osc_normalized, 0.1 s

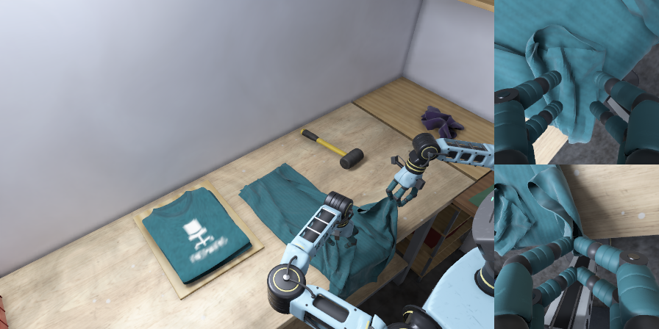R 420 -209 1045, 0 25 -97, -18 -95 -25, 0, tips 18 -9 129, 19 5 128, -19 5 128, -19 -5 128. L 446 12 975, 0 -22 -98, -79 -59 13, 30, tips 19 23 131, 19 -23 131, -19 -23 131, -19 23 131. Base. Camera 1 625 2049, 61 -37 -71, -56 -83 -5

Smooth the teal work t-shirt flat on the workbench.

[0.000, 0.000, 0.000, 0.000, 0.000, 0.000, 1.00, 0.000, 0.000, 0.000, 0.000, 0.000, 0.000, 0.000, 0.000, 0.000, 0.000, 0.000, 0.000, -0.021, -0.024, -0.023, 0.018, -0.007, -0.010, 0.45, 0.000, 0.000, 0.000, 0.000, -0.011, 0.001, 0.000, 0.000, 0.000, 0.000, 0.008, 0.000, 0.000, 0.000, 0.000]
